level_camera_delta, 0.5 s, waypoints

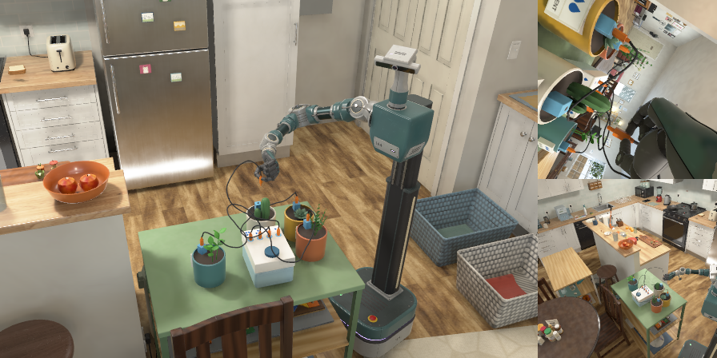R -16 1123 1767, -62 18 -76, 77 -1 -63, 1, tips 19 35 106, 19 56 108, 6 45 63, -10 43 55, -22 42 50. Base. Camera 1374, 1 54 84, 100 -2 0

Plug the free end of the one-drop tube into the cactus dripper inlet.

R501508500499499501499t502515491i503489494m500499499r500500500l501500500 B500500500
